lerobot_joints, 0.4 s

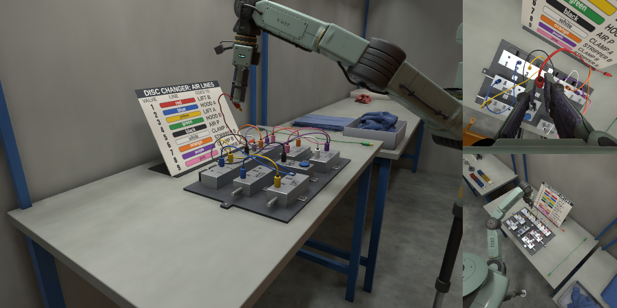R joints -35 119 80 57 72 103 -32, 848 8 250, 18 -5 -98, 6 -100 7, 15. Torso joints 603. Base. Camera 675 902 362, 20 -93 -31, -98 -21 -2
{"j1.pos": -34.8, "j2.pos": 118.7, "j3.pos": 80.0, "j4.pos": 56.9, "j5.pos": 71.9, "j6.pos": 102.6, "j7.pos": -32.1, "grip.pos": 12, "t1.pos": 603.2, "forward.pos": 0.0, "left.pos": 0.0, "turn_left.pos": 0.0}

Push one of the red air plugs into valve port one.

{"j1.pos": -42.4, "j2.pos": 113.2, "j3.pos": 79.6, "j4.pos": 62.6, "j5.pos": 85.7, "j6.pos": 86.7, "j7.pos": -30.7, "grip.pos": 0, "t1.pos": 603.3, "forward.pos": 0.0, "left.pos": 0.0, "turn_left.pos": 0.0}
